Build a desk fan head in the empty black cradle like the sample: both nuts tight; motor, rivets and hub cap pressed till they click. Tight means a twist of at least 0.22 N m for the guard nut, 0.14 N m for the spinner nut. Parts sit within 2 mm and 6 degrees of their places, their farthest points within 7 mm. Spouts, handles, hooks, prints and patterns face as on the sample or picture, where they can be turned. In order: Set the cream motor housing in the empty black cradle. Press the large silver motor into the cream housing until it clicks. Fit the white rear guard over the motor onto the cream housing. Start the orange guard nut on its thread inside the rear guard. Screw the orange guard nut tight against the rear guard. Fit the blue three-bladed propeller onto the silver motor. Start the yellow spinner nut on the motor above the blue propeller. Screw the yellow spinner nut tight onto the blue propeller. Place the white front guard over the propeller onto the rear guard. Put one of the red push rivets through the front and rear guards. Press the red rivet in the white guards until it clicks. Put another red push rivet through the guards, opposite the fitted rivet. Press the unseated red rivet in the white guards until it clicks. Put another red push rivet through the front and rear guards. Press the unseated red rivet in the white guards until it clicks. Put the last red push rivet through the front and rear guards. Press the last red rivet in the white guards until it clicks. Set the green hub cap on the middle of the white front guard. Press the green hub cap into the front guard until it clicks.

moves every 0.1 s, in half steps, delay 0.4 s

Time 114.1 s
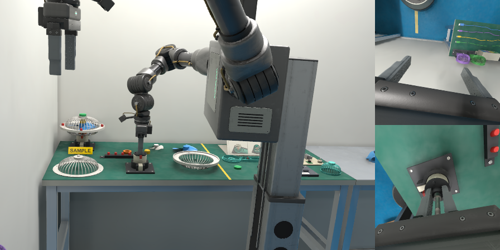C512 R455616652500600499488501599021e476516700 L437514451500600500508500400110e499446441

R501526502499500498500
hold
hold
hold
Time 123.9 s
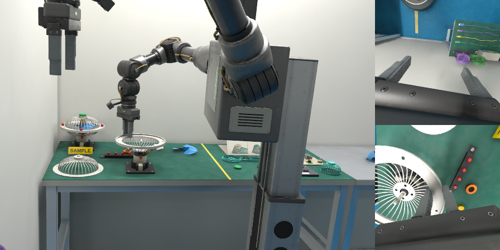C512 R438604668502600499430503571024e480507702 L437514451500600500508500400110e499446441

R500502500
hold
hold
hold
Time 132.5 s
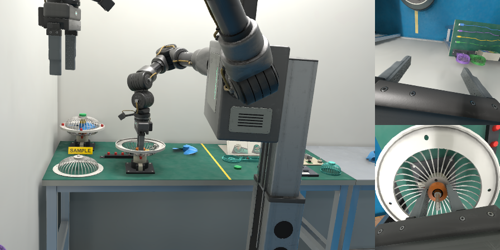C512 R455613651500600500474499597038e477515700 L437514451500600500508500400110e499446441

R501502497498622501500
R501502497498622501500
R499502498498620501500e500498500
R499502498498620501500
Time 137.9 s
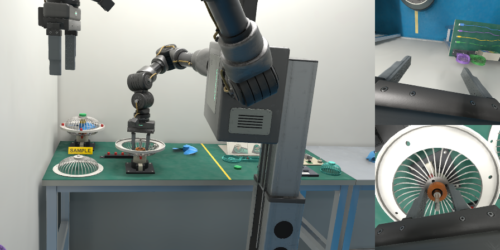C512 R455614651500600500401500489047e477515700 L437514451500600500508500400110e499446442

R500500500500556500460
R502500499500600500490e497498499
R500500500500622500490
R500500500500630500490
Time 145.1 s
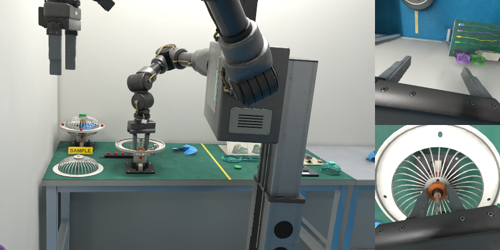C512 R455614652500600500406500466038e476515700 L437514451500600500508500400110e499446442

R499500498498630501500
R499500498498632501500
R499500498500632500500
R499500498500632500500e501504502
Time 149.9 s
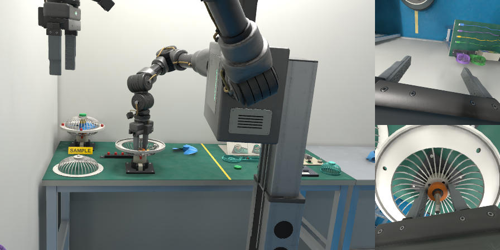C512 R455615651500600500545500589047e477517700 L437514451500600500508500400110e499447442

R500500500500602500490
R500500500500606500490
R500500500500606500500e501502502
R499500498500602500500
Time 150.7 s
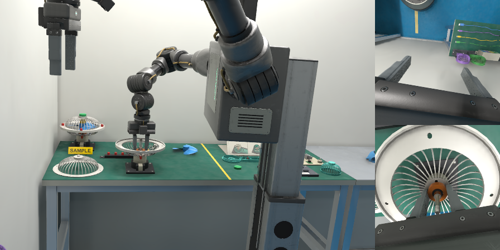C512 R455615652500600500597500523038e477518700 L437514451500600500508500400110e499446441

R499500498500532500500
R499500498500530500500
R499500498498530501500
R499500498498528501500
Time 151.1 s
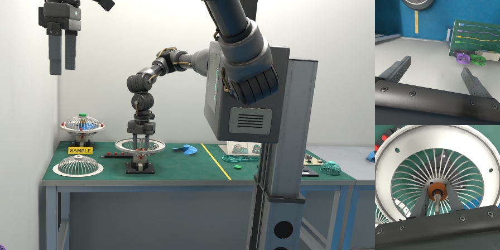C512 R455615652500600500598500480038e477518700 L437514451500600500508500400110e499446441

R499500498498528501500
R499500498500528500500
R499500498500530500500
R499500498498530501500
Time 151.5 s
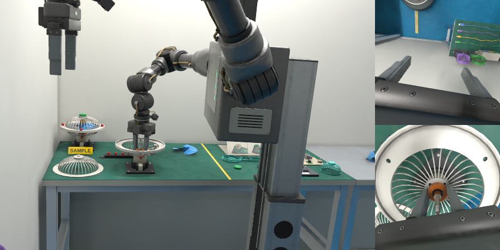C512 R455615652500600500592500461038e477518700 L437514451500600500508500400110e499446441

R499500498498530501500
R499500498498530501500
R499500498500530500500
R500500500500498500500
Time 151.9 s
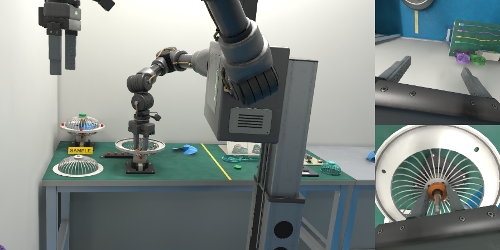C512 R455615652500600501582500443038e477518700 L437514451500600500508500400110e499446441

hold
hold
hold
hold
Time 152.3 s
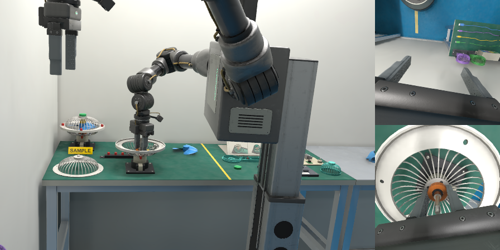C512 R455615652500600500571500429038e477519700 L437514451500600500508500400110e499446441

R501500497500502500500
R501500497500508500500
R501500497500512500500
R499500498500512500500
hold
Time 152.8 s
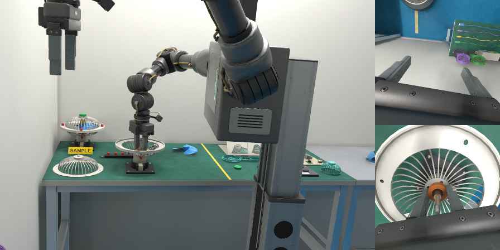C512 R455615652500600500574500433038e477519700 L437514451500600500508500400110e499446441

hold
hold
R499500498500506500510
hold
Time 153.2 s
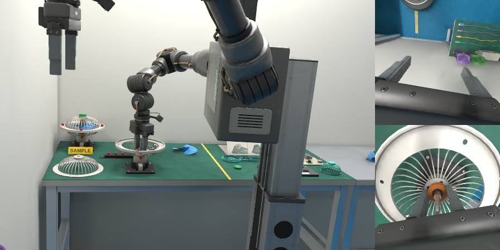C512 R455615652500600500571500429038e477519700 L437514451500600500508500400110e499446441

R499500498500504500500
hold
R500492500
R501476502
R501450502
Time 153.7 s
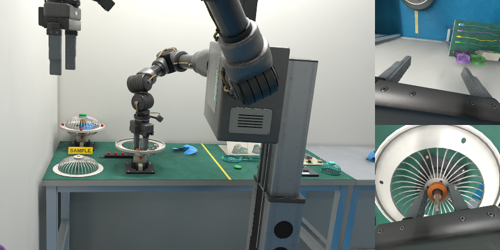C512 R455615651500600500569500428048e477519700 L437514451500600500508500400110e499446441

R502422503e514456510 Le500500500
R511414517e529440519
R528426542
R547458572500500500496
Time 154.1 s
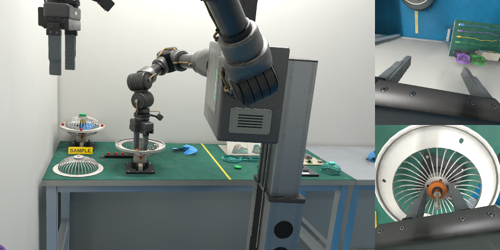C512 R455612651500600500569500428048e478518700 L437514451500600500508500400110e499446441

R562490598
R571516614
R576532618
R575540613
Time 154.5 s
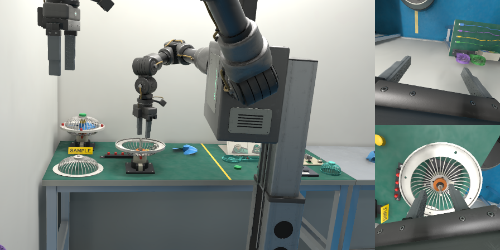C512 R458597656500600500569500428048e484509704 L437514451500600500508500400110e499446441

R576544611
R573544610e624510506
R573544614e605484500
R570540617
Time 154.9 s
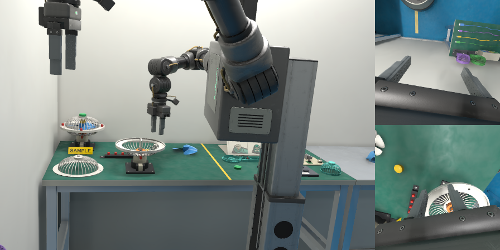C512 R472600678500600499569500428044e512515715 L437513452500600500508500400110e499446441

R569540615
R567542612
R566544607
R554538589
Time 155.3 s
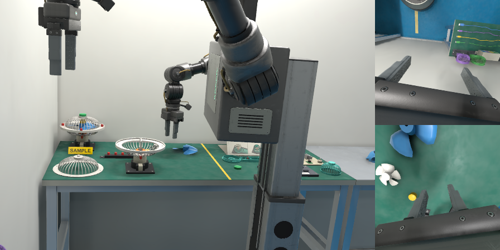C512 R485608697500600500569500428044e537517717 L437514451500600500508500400110e499446441

R541532566
R523528538
R510526515e496510501
R501520502e492510503
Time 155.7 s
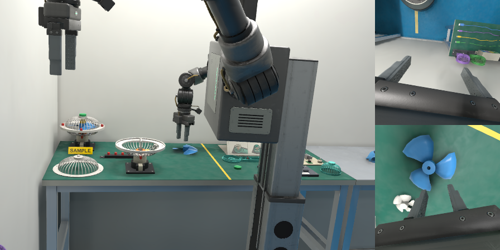C512 R500617722500600500569500428044e550515715 L437514451500600500508500400110e499446441

R497510499e497506499
Re497504502
hold
hold
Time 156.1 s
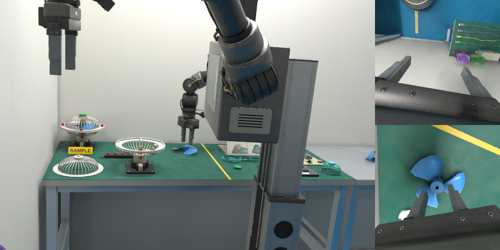C512 R504623729500600500569500428044e551515715 L437514451500600500508500400110e499446441

hold
hold
R500510500
R501520502
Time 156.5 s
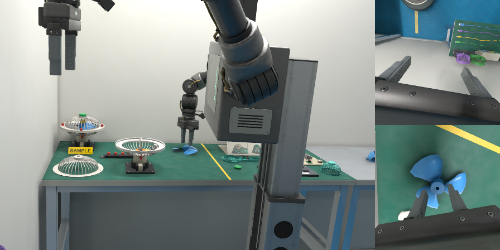C512 R504624729500600500569500428044e550516715 L437514451500600500508500400110e499447441

R501524502
R500520500
R500514500
R502506499500500500460
R500500500500500500460
R500498500500500500460
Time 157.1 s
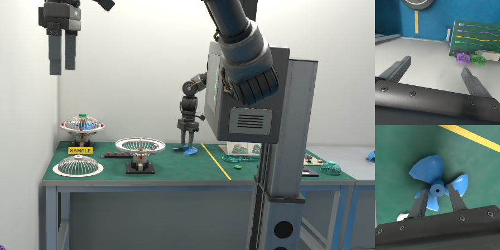C512 R504626729500600500569500428044e548517715 L437514451500600500508500400110e499447441

R500498500500500500469
R500496500
R500484500
R500464500
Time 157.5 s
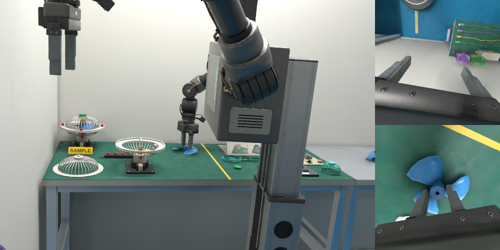C512 R504629729500600500569500428031e547517716 L437514451500600500508500400110e499447441

R501438497
R496420493
R473422477e514490496
R445436457
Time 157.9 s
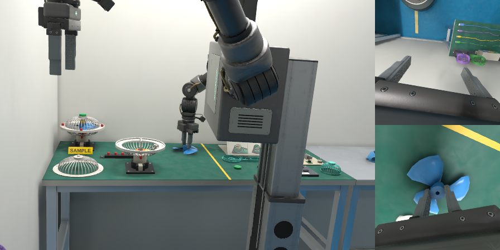C512 R504628729500600500569500428030e548517715 L437514451500600500508500400110e499447441

R411454434499502498500
R390470421
R380478416
R379476415
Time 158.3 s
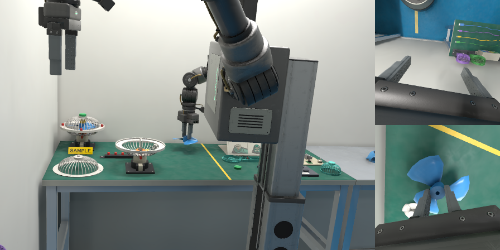C512 R503614728500600500569500428030e553514714 L437513451500600500508500400110e499446441

R382468420
R387460424
R419462439
R456470455
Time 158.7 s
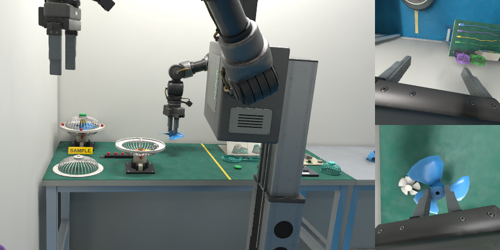C512 R483607714501600500568500427030e538514717 L437514451500600500508500400110e499446441

R478476464
R483478468e475494495
R482478466e472482494 Le501500497
R482476462e470478491
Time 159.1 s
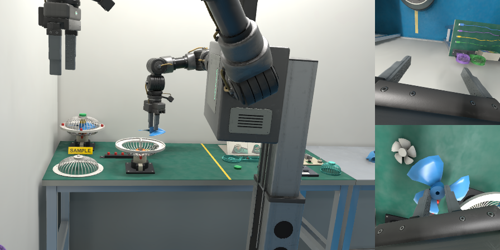C512 R462600699501600500568499427030e516516716 L437514451500600500508500400110e499446441

R484472425e455472487
R488470383e432462480
R494480357500498500500
R497488354e396456456
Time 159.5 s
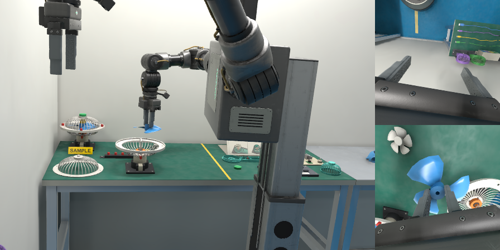C512 R458596693500600500568500427030e511515715 L437513451500600500508500400110e499446441

R499498371e400460451
R500504399
R500512438
R501516468
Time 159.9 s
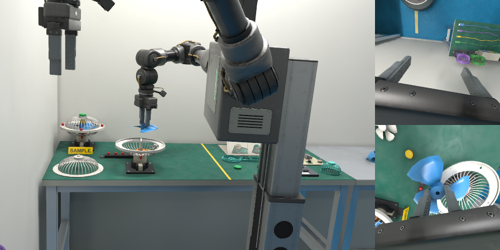C512 R455591673500600501569500427030e498508711 L437514451500600500508500400110e499447441

R501512490
hold
hold
hold
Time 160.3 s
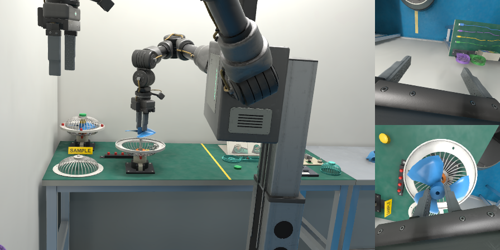C512 R455591653500600501569500428030e482502702 L437514451500600500508500400110e499447441

hold
hold
R499510503500498500500
R499522503
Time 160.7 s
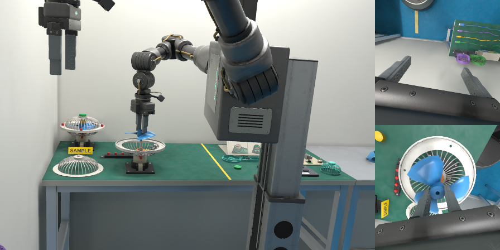C512 R455593651500600500569500427030e480503702 L437514451500600500508500400110e499446441

R501532502
R502536499
R500538500
R500536500
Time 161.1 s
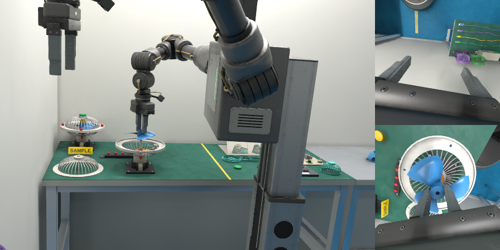C512 R455593651500600500569500428030e480503702 L437514451500600500508500400110e499446441

R500530500
R500520500
R500510500
hold
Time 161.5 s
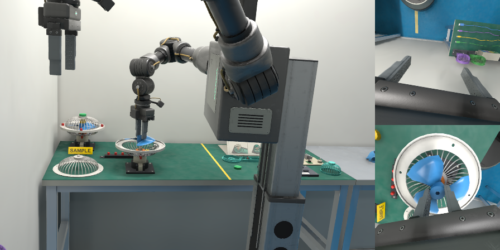C512 R455600652500600500570500428030e479507701 L437514451500600500508500400110e499446441

hold
R500500500500500500510
hold
hold
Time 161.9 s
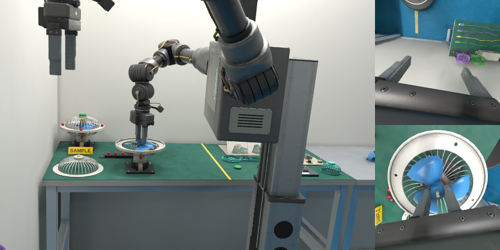C512 R455605652500600500570500428030e478510701 L437514451500600500508500400110e499446441

hold
R500498500
R500486500500498500500
R501470502500492500500
R503452515500470500500
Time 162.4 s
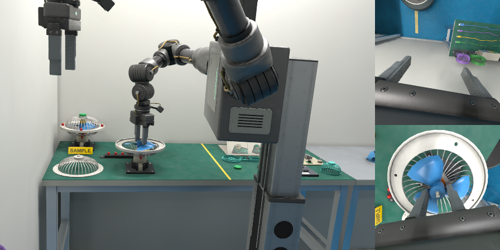C512 R455605652500600500570500428040e478510701 L437514451500600500508500400110e499447441

R507442536500446500504e545472525
R511450572500424500500
R512466605500410500500
R510496620500404500500
R507522620500402500500
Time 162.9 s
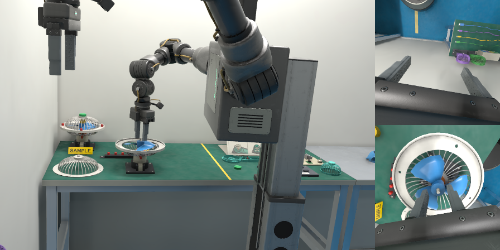C512 R455600653500600500575500434040e480507702 L437514451500600500508500400110e499446441

R503548613503400501500
R500564608503398501500
R498576602503398501500
R499582597501400502500
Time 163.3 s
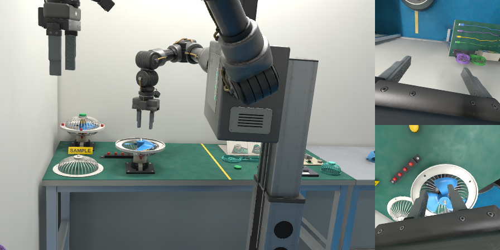C512 R457593670500600499599500485044e498508711 L437514451500600500508500400110e499446441

R497582586501406502500
R496578574501416502500
R495564551501440502500
R497550528501466502500e487518494
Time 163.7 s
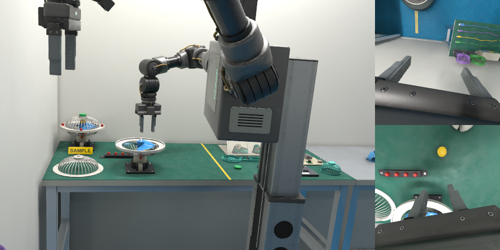C512 R457604691501600499586500551044e508514714 L437514451500600500508500400110e499446441

R498540511501484502500e492518496
R501534504
R500522500
hold
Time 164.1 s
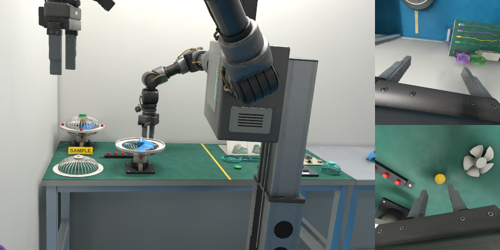C512 R457619706501600499547500589044e507516714 L437513451500600500508500400110e499446441

hold
hold
R500500500
hold
